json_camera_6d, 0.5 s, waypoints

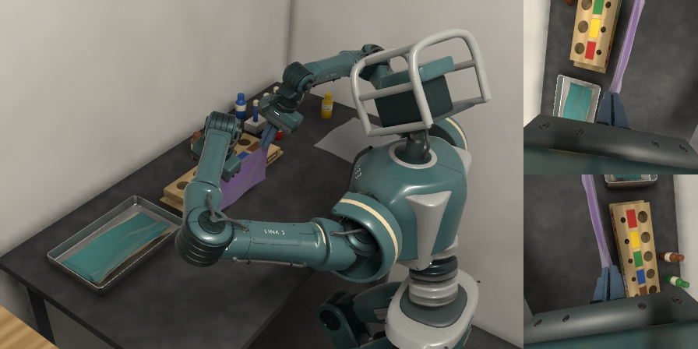R 8 -83 1553, -39 75 53, -77 -58 25, 2. L -118 15 1409, -16 55 82, 77 59 -24, 2. Base. Camera 1031, 4 -81 -58
{"right": {"position": [0.008, -0.083, 1.553], "rotation": [-0.495, 0.317, -0.809, -0.775, -0.582, 0.246], "gripper": 0.002}, "left": {"position": [-0.118, 0.015, 1.409], "rotation": [0.615, -0.594, 0.518, 0.772, 0.587, -0.244], "gripper": 0.002}, "base": [0.000, 0.000, 0.000]}

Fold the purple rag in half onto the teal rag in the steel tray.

{"right": {"position": [0.008, -0.084, 1.554], "rotation": [-0.497, 0.321, -0.806, -0.775, -0.582, 0.245], "gripper": 0.001}, "left": {"position": [-0.118, 0.014, 1.409], "rotation": [0.615, -0.593, 0.519, 0.772, 0.587, -0.243], "gripper": 0.001}, "base": [0.000, 0.068, 0.000]}
